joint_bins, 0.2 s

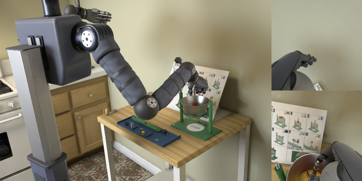R joints -5 39 13 105 43 -59 37, 518 -417 207, 25 39 -89, 87 -49 3, 12, tips 15 28 125, 15 66 126, 7 44 70, -10 41 64, -22 40 57. L joints 57 37 -27 138 32 -91 133, 516 115 611, 59 -79 -19, -77 -62 16, 96, tips 15 12 123, 21 -106 124, 4 -106 125, -13 -107 122, -28 -104 102. Torso joints 916. Base. Camera -670 -989 693, 74 59 -33, 60 -80 -8

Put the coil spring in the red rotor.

128 128 128 128 128 128 128 32 128 128 128 128 128 128 128 128 129 128 128 129 128 128 128 128 128 128 128 128 128 128 255 128 128 128 128 128 128 128 128 128 128 128 128 128 128 128 128 128 128 128
